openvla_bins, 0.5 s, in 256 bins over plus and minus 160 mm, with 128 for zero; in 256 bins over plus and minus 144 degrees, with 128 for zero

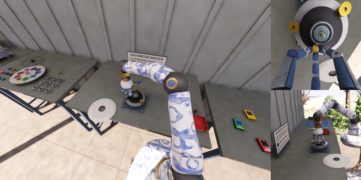R -54 24 759, 6 67 74, -55 64 -54, 9, tips 0 -17 146, 12 8 146, -5 2 145. Base. Head 17 48. Camera 673, 0 -67 -74

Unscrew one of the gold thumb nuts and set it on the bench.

127 119 117 128 128 128 0 128 128 128 128 127 128 128 129 128 128 128 128 128 128
